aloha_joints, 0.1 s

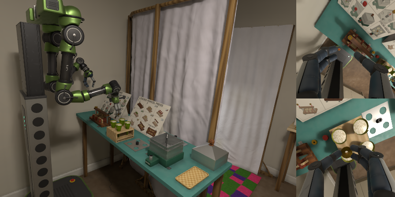R joints 10 -16 121 35 -88 99, 410 -225 995, 16 -10 -98, -32 -95 5, 19, tips 0 -18 144, 12 19 147, -12 18 146. L joints 20 -11 142 42 -105 122, 390 254 1141, 16 2 -99, 56 -82 7, 41, tips 0 29 145, 12 -29 147, -12 -28 146. Torso joints 797. Base. Camera -300 -1357 1436, 65 72 -23, 75 -66 6
[0.356, -0.195, 2.471, 0.737, -1.827, 2.129, 0.32, 0.000, 0.029, 0.145, 0.012, -0.029, 0.147, -0.012, -0.028, 0.146, 0.174, -0.278, 2.105, 0.616, -1.541, 1.721, 0.15, 0.000, -0.018, 0.144, 0.012, 0.019, 0.147, -0.012, 0.018, 0.146, 0.797, 0.000, 0.000, 0.000]

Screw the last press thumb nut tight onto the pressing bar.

[0.356, -0.195, 2.471, 0.738, -1.826, 2.129, 0.32, 0.000, 0.029, 0.145, 0.012, -0.029, 0.146, -0.012, -0.028, 0.146, -0.064, -0.223, 2.080, 0.643, -1.578, 1.716, 0.04, 0.000, 0.003, 0.135, 0.012, -0.001, 0.139, -0.012, 0.002, 0.140, 0.797, 0.000, 0.000, 0.000]
